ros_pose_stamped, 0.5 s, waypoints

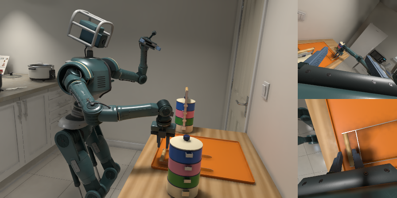R 543 -280 71, 0 26 -97, 100 -1 0, 29. L 362 207 532, 45 -89 -13, -81 -46 37, 110. Base. Camera 669 -1280 544, -20 95 -24, 98 21 5
right_pose: {position: {x: 0.5435, y: -0.2802, z: 0.0711}, orientation: {x: -0.703, y: -0.699, z: -0.092, w: 0.094}}
right_gripper: {position: 0.0289}
left_pose: {position: {x: 0.3616, y: 0.2067, z: 0.5318}, orientation: {x: 0.701, y: -0.267, z: 0.488, w: 0.446}}
left_gripper: {position: 0.1100}
base: {forward: 0.0000, left: 0.0000, turn_left: 0.000}

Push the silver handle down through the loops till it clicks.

right_pose: {position: {x: 0.5450, y: -0.2796, z: 0.0174}, orientation: {x: -0.701, y: -0.701, z: -0.091, w: 0.095}}
left_pose: {position: {x: 0.3618, y: 0.2067, z: 0.5318}, orientation: {x: 0.701, y: -0.267, z: 0.488, w: 0.446}}
base: {forward: 0.0002, left: -0.0001, turn_left: 0.000}
